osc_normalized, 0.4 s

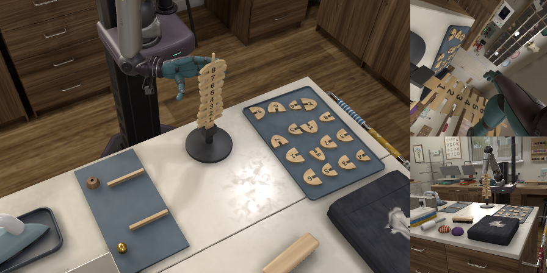R 461 24 1095, 99 14 0, -14 99 1, 96, tips 15 -35 108, 21 127 110, 4 127 111, -13 128 107, -30 121 88. Base. Camera 1264 -445 1950, -57 33 -75, 49 87 1

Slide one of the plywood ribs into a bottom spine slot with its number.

[-0.071, -0.236, 0.117, -0.121, 0.099, 0.209, -1.00, -0.001, 0.045, 0.026, 0.000, -0.073, 0.043, 0.000, -0.074, 0.043, 0.000, -0.074, 0.043, -0.001, -0.056, 0.039, 0.000, 0.000, 0.000]
